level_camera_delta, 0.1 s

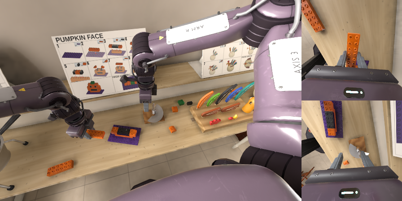R -19 443 353, 0 100 0, 2 0 100, 56. L -286 526 243, 0 100 0, 10 0 99, 31. Base. Camera 606, 0 76 65, 100 0 0

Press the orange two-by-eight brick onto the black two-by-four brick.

R548500522500497500500 L550500510500502500470 B500500500
